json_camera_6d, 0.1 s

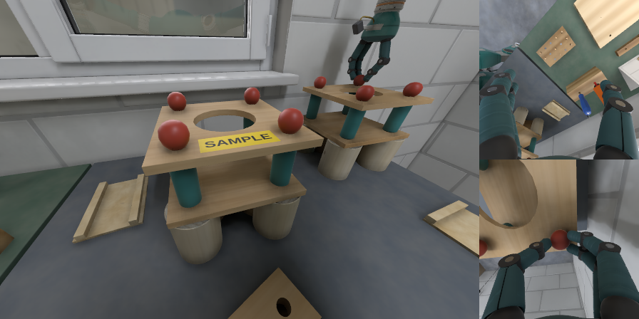R 387 -265 503, 0 82 57, -21 -56 80, 22, tips 0 -20 145, 12 20 146, -12 19 146. L -461 56 -59, 0 82 57, -89 -26 37, 126, tips 0 75 146, 12 -74 147, -12 -74 147. Base. Head -43 34. Camera 306, 0 -83 -56
{"right": {"position": [0.387, -0.265, 0.503], "rotation": [-0.978, 0.119, -0.173, -0.210, -0.556, 0.804], "gripper": 0.022, "thumb": [0.000, -0.020, 0.145], "index": [0.012, 0.020, 0.146], "middle": [-0.012, 0.019, 0.146]}, "left": {"position": [-0.461, 0.056, -0.059], "rotation": [-0.451, 0.506, -0.735, -0.892, -0.255, 0.372], "gripper": 0.126, "thumb": [0.000, 0.075, 0.146], "index": [0.012, -0.074, 0.147], "middle": [-0.012, -0.074, 0.147]}, "base": [0.000, 0.000, 0.000], "head": [-0.751, 0.601]}

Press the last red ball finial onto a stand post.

{"right": {"position": [0.387, -0.257, 0.509], "rotation": [-0.977, 0.120, -0.174, -0.211, -0.553, 0.806], "gripper": 0.008, "thumb": [0.000, -0.015, 0.144], "index": [0.012, 0.018, 0.145], "middle": [-0.012, 0.016, 0.145]}, "left": {"position": [-0.461, 0.055, -0.059], "rotation": [-0.451, 0.506, -0.735, -0.892, -0.256, 0.372], "gripper": 0.126, "thumb": [0.000, 0.075, 0.146], "index": [0.012, -0.074, 0.147], "middle": [-0.012, -0.074, 0.147]}, "base": [0.000, 0.000, 0.000], "head": [-0.749, 0.601]}
